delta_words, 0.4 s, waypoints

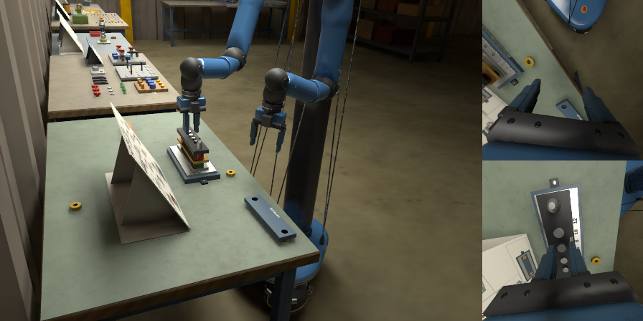R -154 550 1350, 0 100 0, 91 0 42, 26. L 111 542 1224, -8 100 -2, 93 7 -37, 82. Base. Camera 691, 2 44 90, 100 -5 0

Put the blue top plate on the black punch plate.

R right 69 up 54 away 109 tipnear 4 tipleft 2 L right 1 down 49 near 153 tipaway 2 ccw 27 tipright 2 B500500500
